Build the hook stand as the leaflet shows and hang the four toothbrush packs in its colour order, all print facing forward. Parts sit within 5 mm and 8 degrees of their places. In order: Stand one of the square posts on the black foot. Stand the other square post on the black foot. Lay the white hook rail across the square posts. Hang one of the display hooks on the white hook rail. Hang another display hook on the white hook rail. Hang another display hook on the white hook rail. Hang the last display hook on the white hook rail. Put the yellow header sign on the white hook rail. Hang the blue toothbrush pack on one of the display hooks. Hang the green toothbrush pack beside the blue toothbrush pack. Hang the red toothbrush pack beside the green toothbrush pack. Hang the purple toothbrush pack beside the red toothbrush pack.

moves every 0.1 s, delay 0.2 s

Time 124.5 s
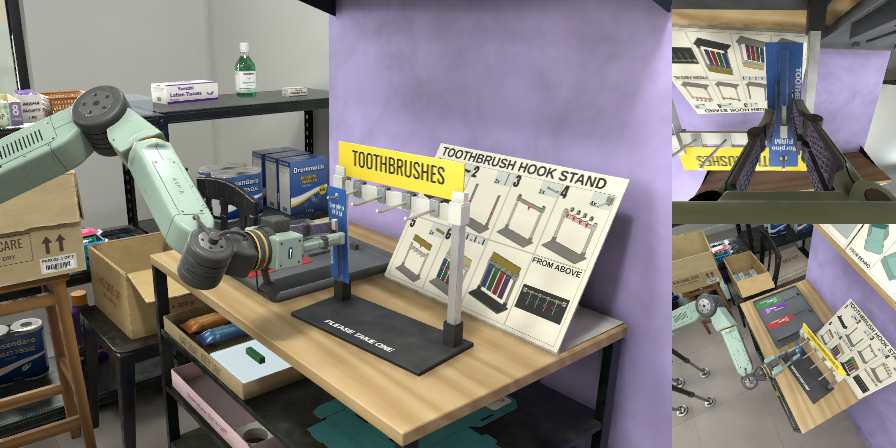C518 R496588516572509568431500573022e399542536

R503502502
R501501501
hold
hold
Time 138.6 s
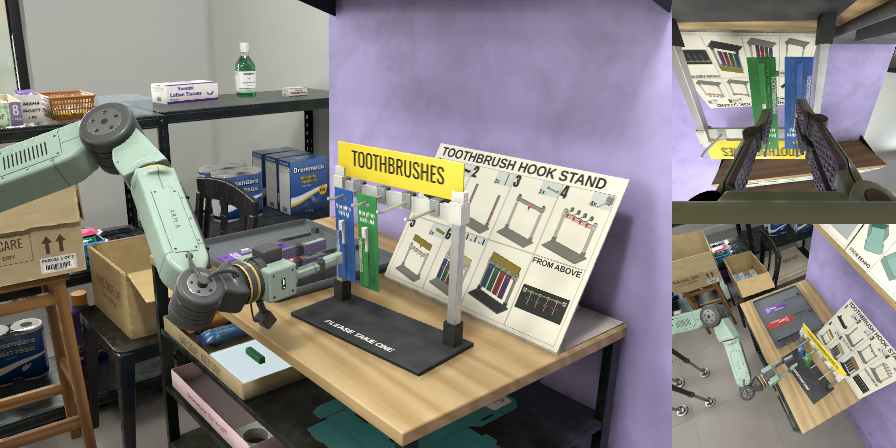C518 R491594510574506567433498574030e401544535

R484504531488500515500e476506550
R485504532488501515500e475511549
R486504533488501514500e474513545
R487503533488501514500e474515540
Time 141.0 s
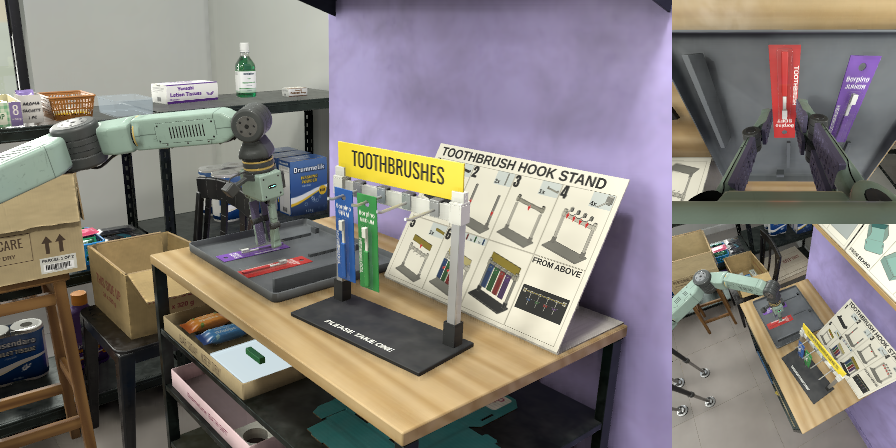C518 R463608580511599508441500581030e367559583

R501510502501500499500
R501515502
R502517501
R502518501
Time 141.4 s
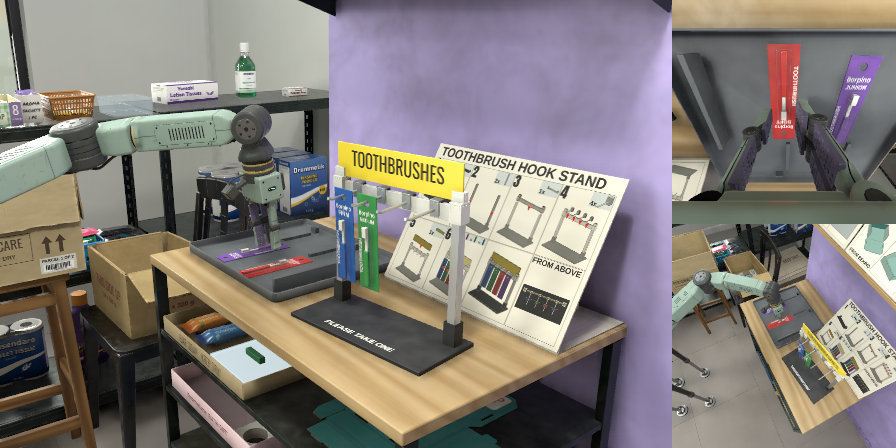C518 R464611580512599509441500581030e367561584

R502516501
R501513501
R501510501
R501506501
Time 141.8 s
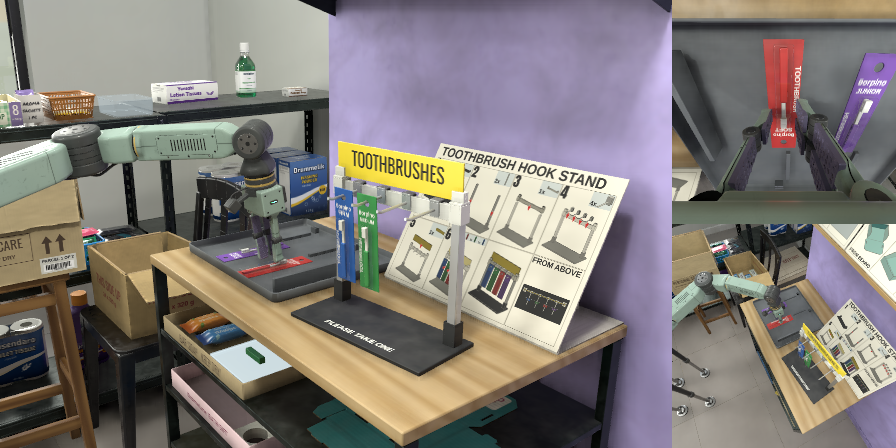C518 R464618581512599509441500581030e367564584

R501503500
R500501500
R500500500500500500490
hold
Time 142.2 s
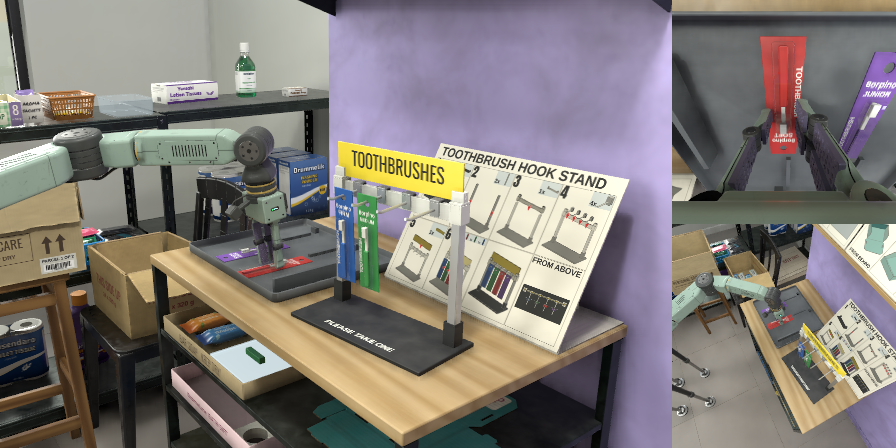C518 R465621581512599509441500581030e368565584

hold
R500500500
hold
hold
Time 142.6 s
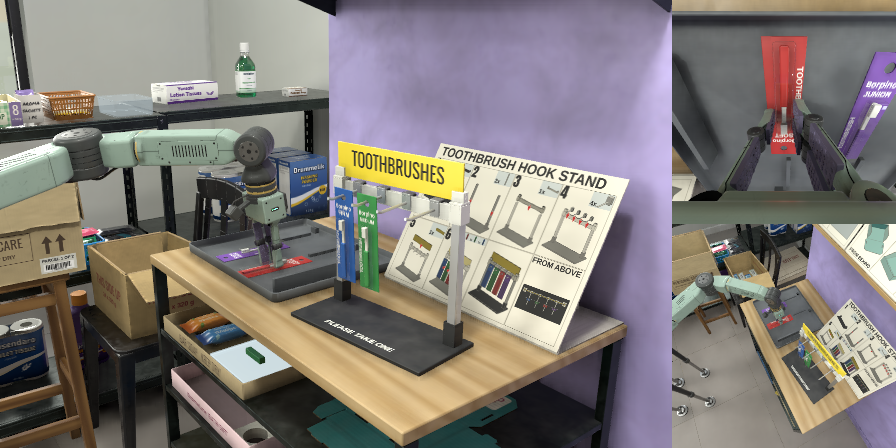C518 R465621581512599509441500581022e368565584

R500491500
R500481499
R502475491502499497500
R503476482505499494500
R505479471509498490500
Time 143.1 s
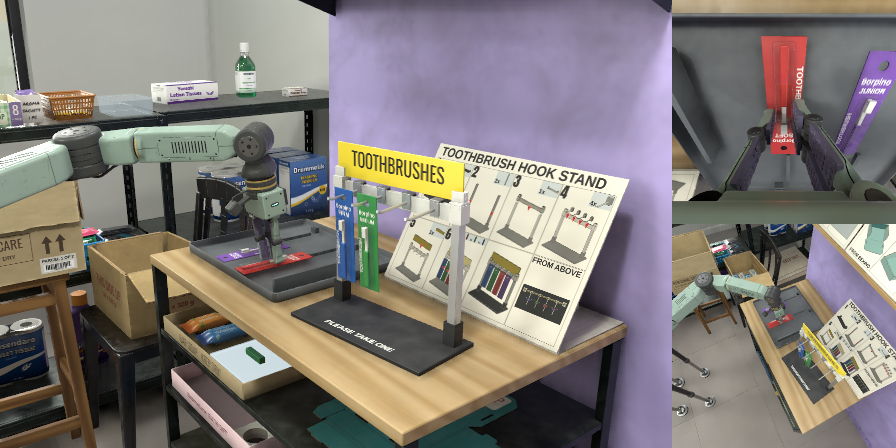C518 R465615580512599509441500580021e367562584

R507483462511498486500
R508487458512497485500
R508489459512497485500
R509490459512498484500
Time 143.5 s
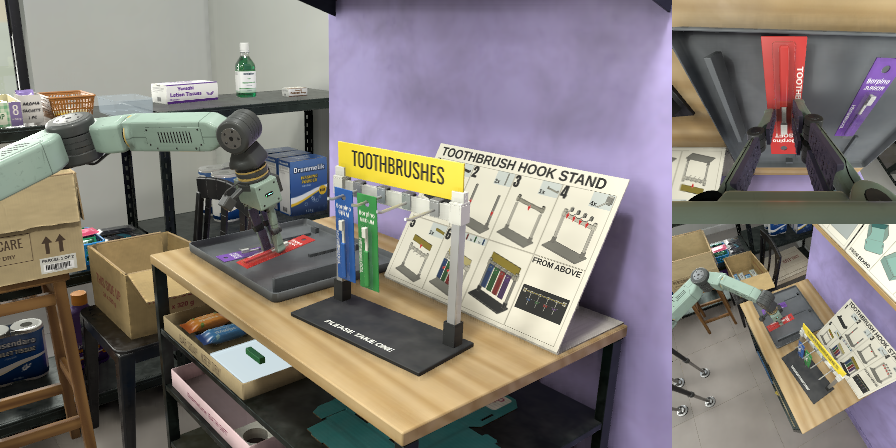C518 R467607567528594522438499579021e365555583

R508491460512498485500
R508491460512498485500e518489484
R509492460512498485500e524501484
R509493462512497485500e529509482
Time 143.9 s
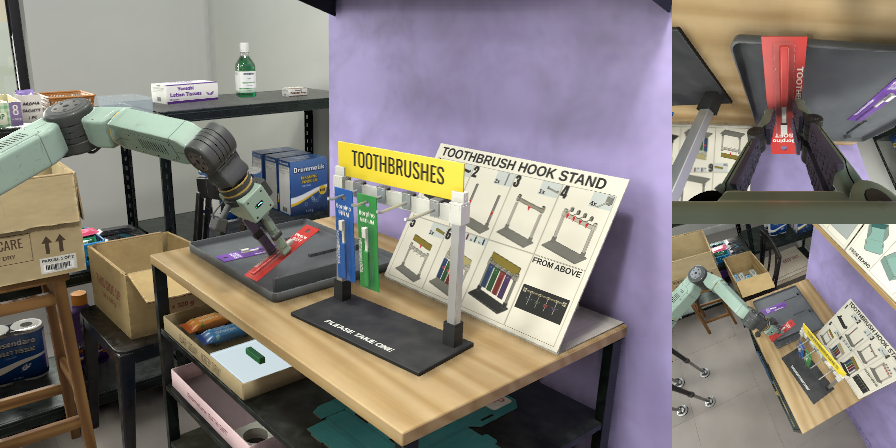C518 R470603550546579539435500576021e370548578

R510493460512497485500e533506476
R511493460513498485500e534500469
R512494461513498485500
R513495461513498485500
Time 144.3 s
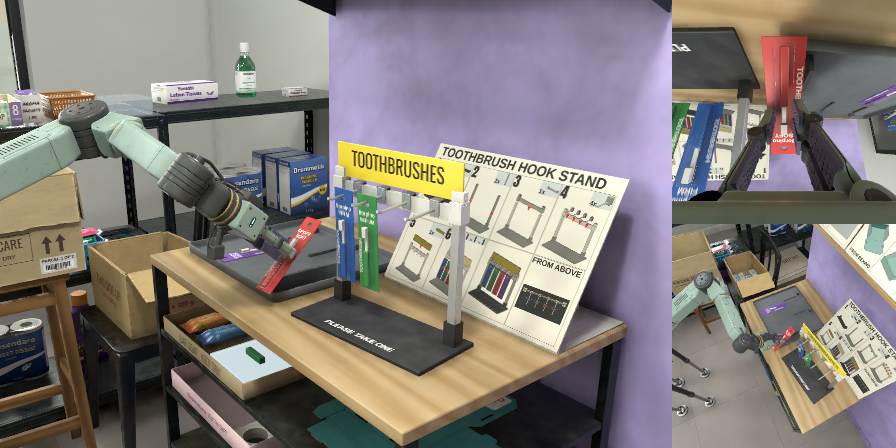C518 R473600536558562552433501574021e379551572

R515494460513498485500e534495452
R517493459514498486500e533499449
R521492458514499486500
R525493457514500487500
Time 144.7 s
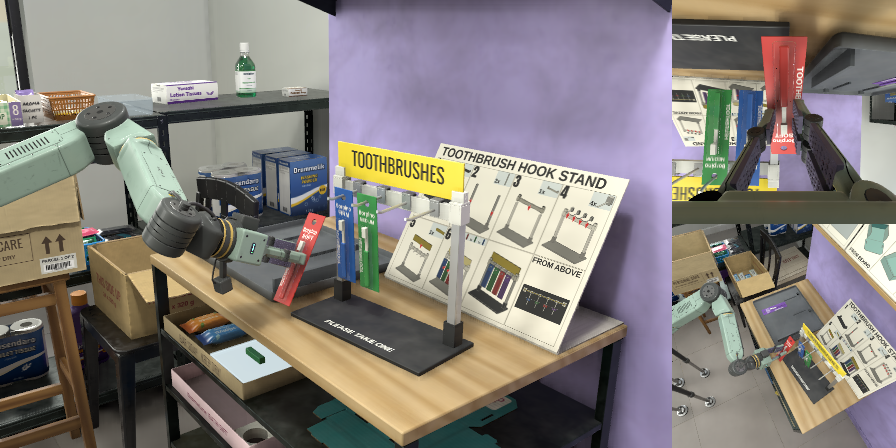C518 R480598517568534564431503572021e396549549

R527492459514500487500e524508442
R531490458515500487500e521511439
R533489460515500487500e515509437
R534490468513501489500e510510445
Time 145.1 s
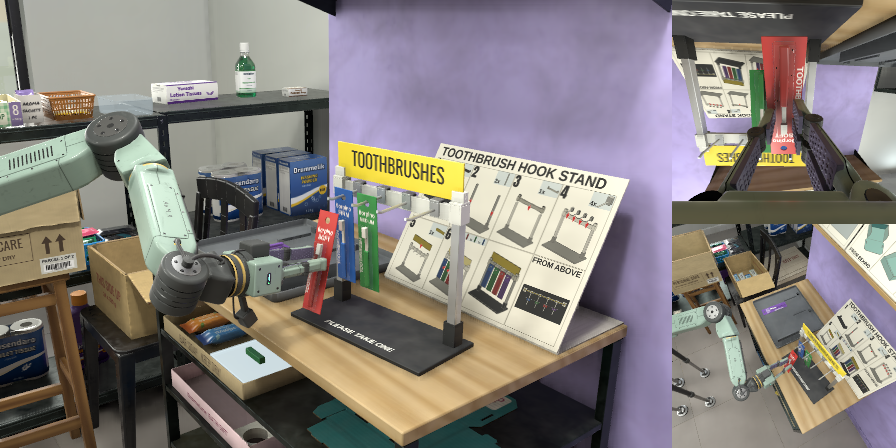C518 R490594499572506570430502572021e407554525

R532490477510502491500e507514459
R528493494506501495500e504514481
R523498508503501498500
R513500512
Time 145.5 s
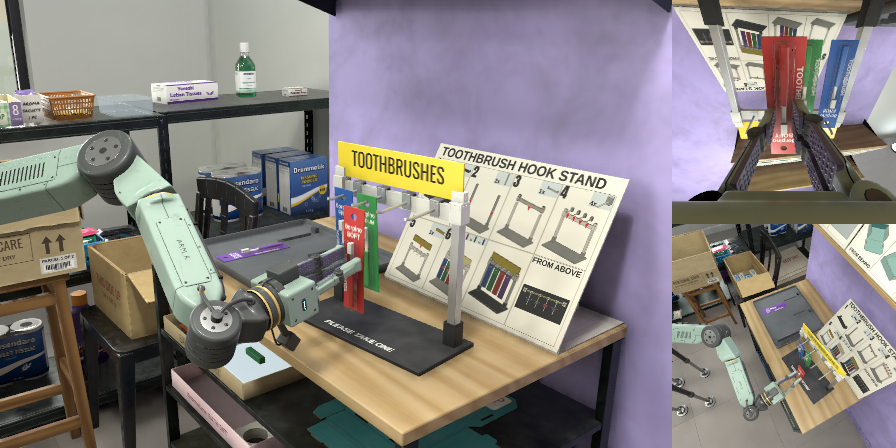C518 R504589486571483568431500572021e410559506

hold
hold
hold
R501500502
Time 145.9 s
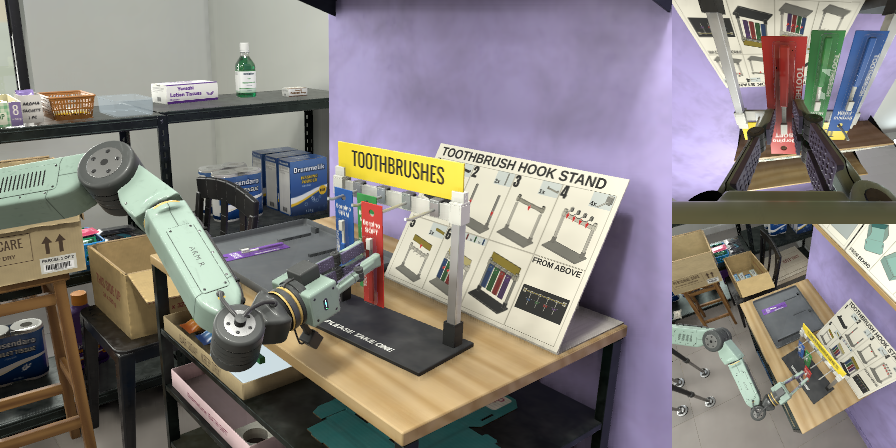C518 R508589489571481568431500572021e410560507

hold
R502500502
R503501503
R504501504
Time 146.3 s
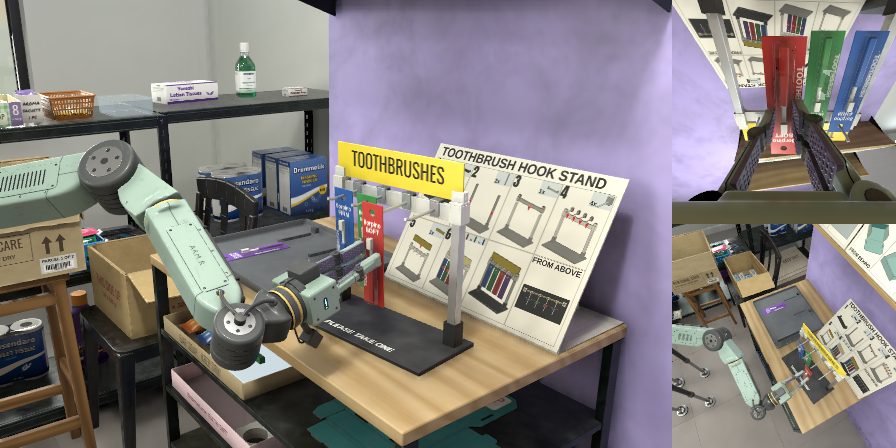C518 R508589490571481568431500573021e410560508

R505501505
R506501507
R507502508
R509502509
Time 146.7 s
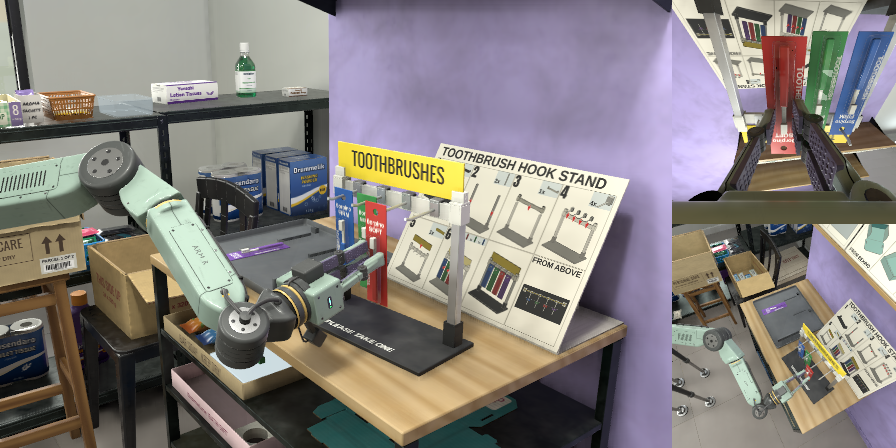C518 R510589491571481568431500572021e410561508

R510502509
R509501509
R508500509
R507501507
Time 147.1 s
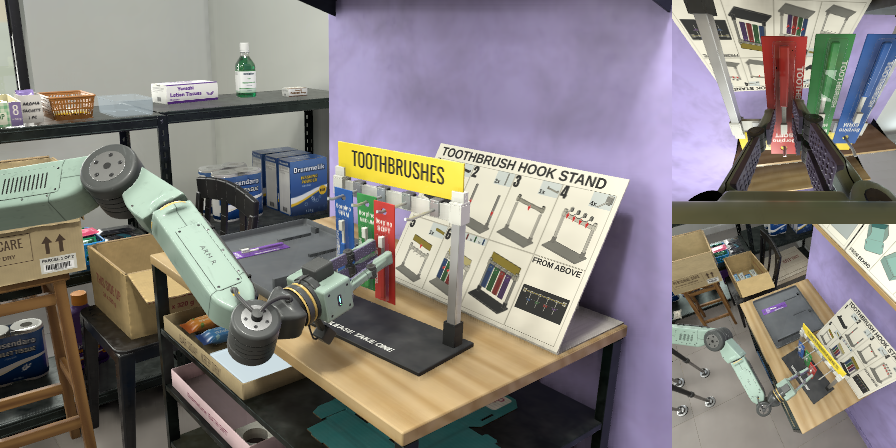C518 R514590495571481568431500572021e410562508

R505502505
hold
R501501501
hold
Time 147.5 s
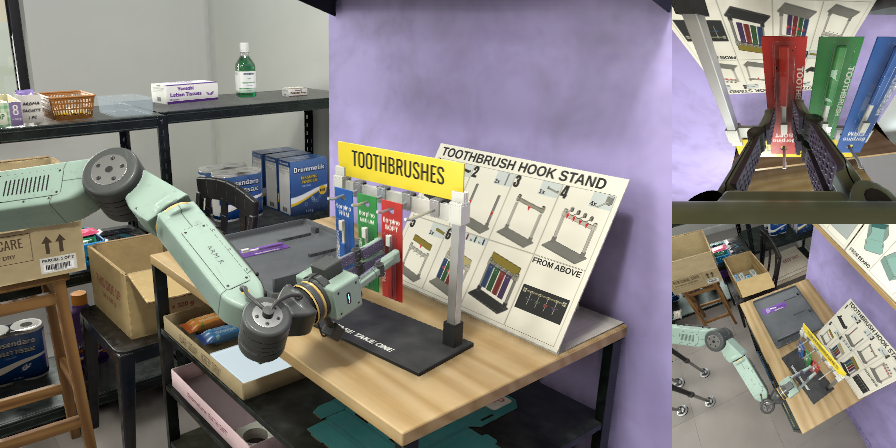C518 R517590498571481568431500572021e411564509

hold
hold
hold
R500500500500500500508
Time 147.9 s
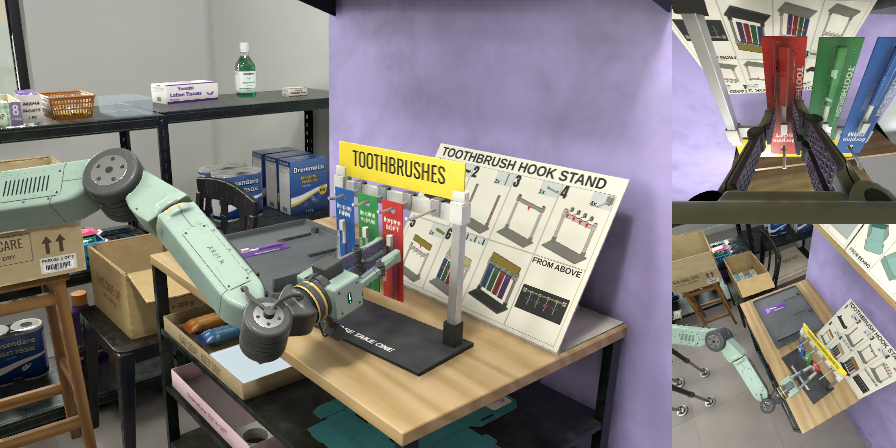C518 R517591498571481568431500573021e411564509

hold
hold
R500500500
hold
